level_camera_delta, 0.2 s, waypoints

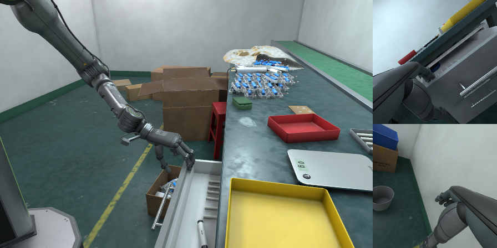R -558 230 -93, 0 100 0, 57 0 -82, 114, tips 18 -13 147, 25 124 148, 5 125 149, -15 125 145, -33 123 122. L -36 507 734, 35 93 -9, -90 36 25, 70, tips 18 -13 148, 28 -101 149, 7 -100 149, -12 -48 79, -25 -46 71. Camera 1143, -1 41 91, 100 1 0

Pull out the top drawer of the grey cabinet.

R500500500500500500500 L430499514501500504495t499500500i500507500m500502499r500500500l500500500
